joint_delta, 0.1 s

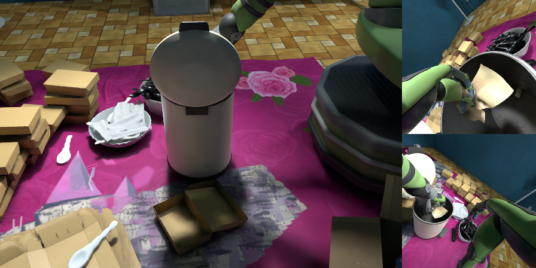R joints -79 32 -81 125 39 15 -30, 550 -182 599, 0 0 -100, 100 0 0, 118, tips 15 -28 141, 23 110 144, 6 110 144. L joints -30 68 -23 83 38 -1 -56, 754 9 331, 13 21 -97, -83 56 1, 0, tips 15 -42 146, 25 -49 132, 5 -25 113. Torso joints 15. Camera 790 982 973, -4 -76 -65, -100 7 -2

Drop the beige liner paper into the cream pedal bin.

L517511519496491481498500t504487498i496512491m500499501
